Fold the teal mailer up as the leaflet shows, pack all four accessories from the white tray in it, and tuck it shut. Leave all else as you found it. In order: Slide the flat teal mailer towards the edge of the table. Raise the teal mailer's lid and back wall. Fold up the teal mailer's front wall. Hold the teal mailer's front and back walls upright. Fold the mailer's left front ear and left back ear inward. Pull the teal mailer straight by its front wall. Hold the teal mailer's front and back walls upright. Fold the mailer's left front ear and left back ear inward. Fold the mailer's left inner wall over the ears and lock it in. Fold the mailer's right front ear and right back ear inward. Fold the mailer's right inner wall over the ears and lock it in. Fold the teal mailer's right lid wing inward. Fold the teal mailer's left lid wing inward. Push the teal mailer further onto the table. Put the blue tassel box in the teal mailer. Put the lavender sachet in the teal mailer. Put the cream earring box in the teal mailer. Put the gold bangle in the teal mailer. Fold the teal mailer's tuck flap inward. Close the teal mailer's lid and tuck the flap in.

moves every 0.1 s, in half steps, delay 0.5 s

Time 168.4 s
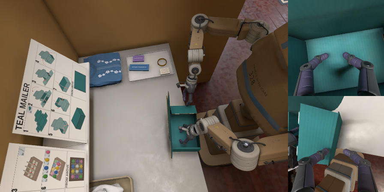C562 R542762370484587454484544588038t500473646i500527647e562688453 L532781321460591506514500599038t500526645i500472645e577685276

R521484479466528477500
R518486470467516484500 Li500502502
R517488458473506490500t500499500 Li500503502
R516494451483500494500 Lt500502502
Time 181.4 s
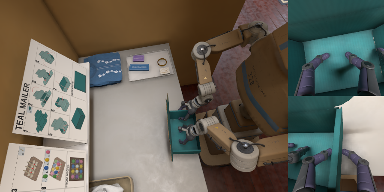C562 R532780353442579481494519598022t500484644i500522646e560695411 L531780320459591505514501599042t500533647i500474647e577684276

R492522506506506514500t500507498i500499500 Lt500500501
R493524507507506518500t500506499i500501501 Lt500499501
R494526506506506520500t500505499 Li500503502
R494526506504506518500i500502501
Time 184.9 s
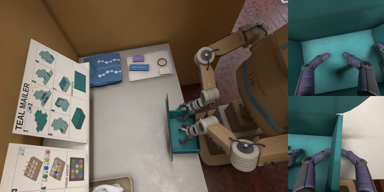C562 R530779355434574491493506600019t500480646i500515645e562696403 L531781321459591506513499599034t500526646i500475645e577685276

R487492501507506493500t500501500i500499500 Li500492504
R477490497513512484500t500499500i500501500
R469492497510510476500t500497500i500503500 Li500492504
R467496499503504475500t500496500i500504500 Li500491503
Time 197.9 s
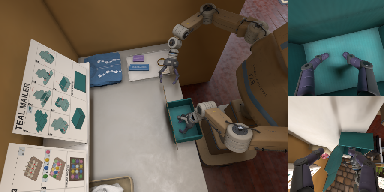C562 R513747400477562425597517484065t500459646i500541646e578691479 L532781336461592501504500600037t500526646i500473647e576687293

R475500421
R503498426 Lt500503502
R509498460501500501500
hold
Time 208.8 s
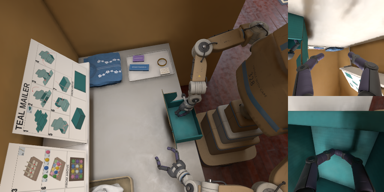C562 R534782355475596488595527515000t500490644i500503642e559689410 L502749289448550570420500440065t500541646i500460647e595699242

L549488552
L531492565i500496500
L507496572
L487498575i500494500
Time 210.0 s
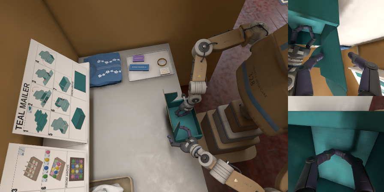C562 R534782355475596488595527515000t500491644i500503642e559689410 L519746317448550570420500440068t500541646i500457646e602702236

Li500505500
L506496500i500505500
L528494489i500505500
L552490473i500505500e538492456
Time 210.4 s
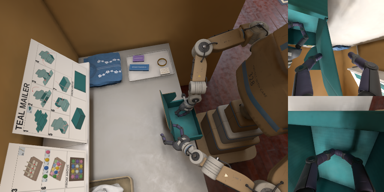C562 R534782355475596488595527515000t500491644i500503642e559689410 L510747319448550570420500440070t500541646i500455647e596703243

L559490458i500505500e550488448
L557492446
L550494442
L542492443i500501500
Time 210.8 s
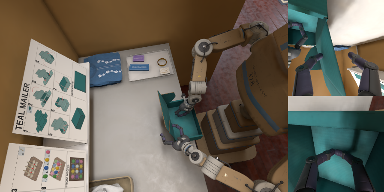C562 R534782355475596488595527515000t500491644i500503642e559689410 L510747319448550569420500440068t500541646i500457647e595703244

L525494466i500498500
L511496489
hold
hold
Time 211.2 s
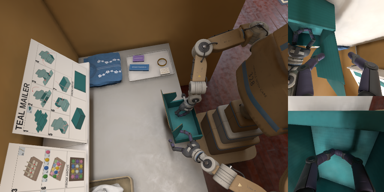C562 R534782355475596488595527515000t500491644i500503642e559689410 L522746309447550569420499439063t500541646i500462647e605701233

Li500499500
hold
L501498501
hold
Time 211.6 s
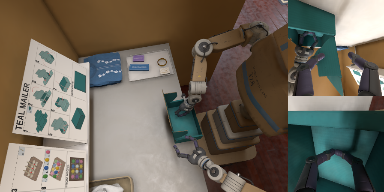C562 R534782355475596488595527515000t500491644i500503642e559689410 L527745303448550569420500440064t500541646i500461647e612699228

hold
R504488501t500503499i500500501 L528496463
R501460499t500497501i500507503 L551494432
R499432496t500490501i500514503 L542492449
R501422499t500488501i500516503
R504420501t500491501 L503496503
R513420504
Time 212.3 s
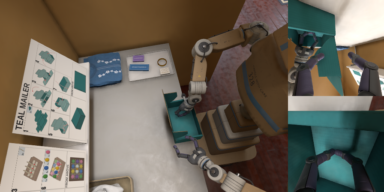C562 R534782355475596488595527515000t500491644i500503642e559689410 L527745302448550569420500440064t500541646i500460647e613699228

R540424511e503446514
R565440520494498494500e503442531
R582466523470494467500
R581494521449492443500
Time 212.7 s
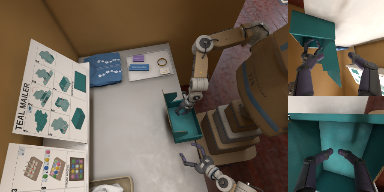C562 R534771354476596488595526515016t500483645i500515645e559682411 L534745292447550569420500440064t500541646i500460647e622697223

R554512517455494452500
R524528510475496475500
R510552499490498490500
R504568499
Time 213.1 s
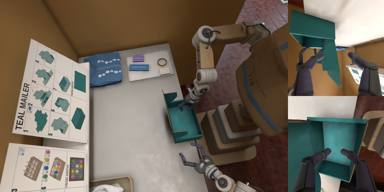C562 R541755355477596486596525515026t500479646i500521646e559670416 L534745292448550569420500440064t500541646i500460647e622697223

R503548503
R501518504
hold
hold
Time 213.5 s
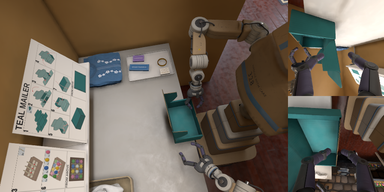C562 R553756358504592461599502515026t500478646i500521646e558680438 L534745293448550569420500440064t500541646i500460647e622697223

R503498503
hold
Rt500505500i500496500
hold
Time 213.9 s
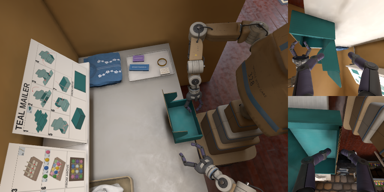C562 R553767357507591459599500516026t500478646i500521646e558687438 L534745293448550569420500440064t500541646i500460647e622697223

Rt500505500i500496500
Rt500505500i500496500
Rt500505500i500496500
Rt500505500i500496500
Rt500505500i500496500
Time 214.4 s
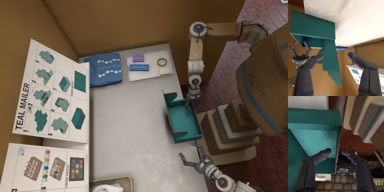C562 R553767358507591458599500516025t500479646i500521646e558687438 L534745293448550569420500440064t500541646i500460647e622697223

Rt500505500i500496500
Rt500505500i500496500
Rt500504500i500495500
Rt500502499i500495498
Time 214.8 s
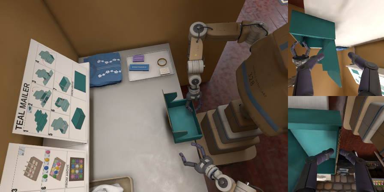C562 R553767358507591459599500516011t500487646i500515646e558687438 L534745293448550569420500440064t500541646i500460647e622697223

Rt500507496i500488494
Rt500512493i500481490
Rt500513493i500481490
R497498500t500513493i500481490
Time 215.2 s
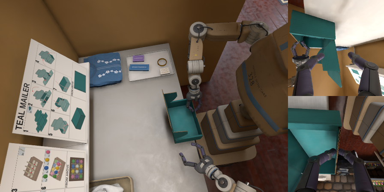C562 R553767358507591459599500516003t500493646i500512647e558687438 L534745293448550569420500440064t500541646i500460647e622697223

R489498500
R475496500
R459496499
R455498497
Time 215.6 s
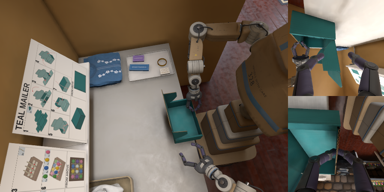C562 R553767358507591459599500516000t500494645i500509646e558687438 L534745293448550569420500440064t500541646i500460647e622697223

R453498496500502500500
R452496497
R452496497
R456498499
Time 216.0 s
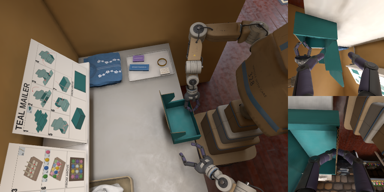C562 R550767357507591459599500516000t500495645i500509645e558687437 L534745293448550569420500440064t500541646i500460647e622697223

R467498499
R480496500
hold
hold
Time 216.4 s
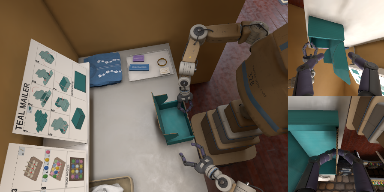C562 R539767356507591459599499515000t500495645i500509645e557686433 L534745293448550569420500440064t500541646i500460647e622697223

hold
hold
R501498504
R503498506
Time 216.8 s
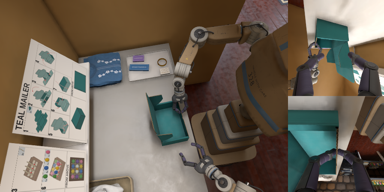C562 R532767355507591459599499515000t500495645i500509645e557686428 L534745293448550569420500440064t500541646i500460647e622697223

R503498506
hold
hold
Rt500510495i500484493
Rt500504498i500494498
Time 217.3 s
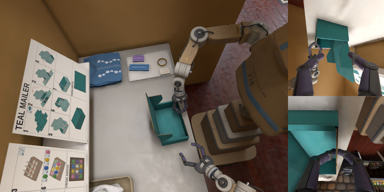C562 R532767355507591459599499515000t500495645i500509645e557686428 L534745293448550569420500440064t500541646i500460647e622697223

Rt500499500i500501500
Rt500497500i500503500
Rt500495500i500505500
Rt500489500i500509500
Rt500490501i500507501
Ri500504501
R503494503
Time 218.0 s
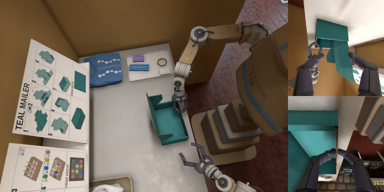C562 R532767356507591459599499515000t500493645i500510646e557686429 L534745293448550569420500440064t500541646i500460647e622697223

R503474503
R503452503
R503440503
R503440503
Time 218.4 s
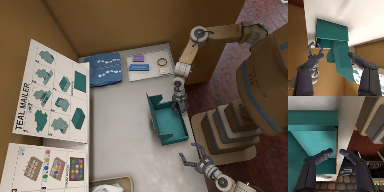C562 R532767356507591459599499515019t500483646i500518646e557686429 L534745293448550569420500440064t500541646i500460647e622697223

R503458503
hold
R501496501
hold
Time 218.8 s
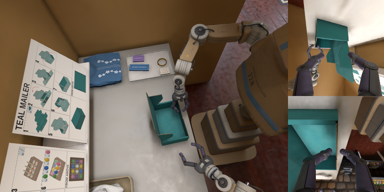C562 R532761356506591458599500515020t500482646i500518647e557683430 L534745293448550569420500440064t500541646i500460647e622697223

R503496503
R503488503e500492497 L503488503e497498503
R503474503e500484497 L503474503e499494504
R503460503e501476496 L503458503e500486506
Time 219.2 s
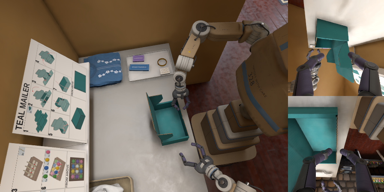C562 R532754356507591459599500515020t500482646i500518647e557678430 L534745293448550569420500440064t500541646i500460647e622697223

R503450503e501470496 L501448501e499478507
R503446503e500464494 L501444501e497472506
R503456503e501470493 L501456504e496474507
R501458501e501470493 L501458504e496472507
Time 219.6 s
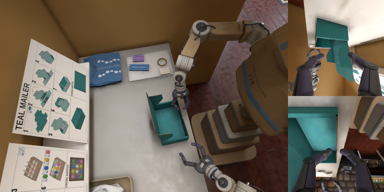C562 R532754356507591459599499515020t500482646i500518647e557677430 L534744293448550569420500440064t500541646i500460647e622697223

R501458501e501466493 L501458501e497470506
R504458501e500468494 L503458503e497472506
R504460501e500470494 L503458503e496474507
R503464503e500474494 L503464503e496478507
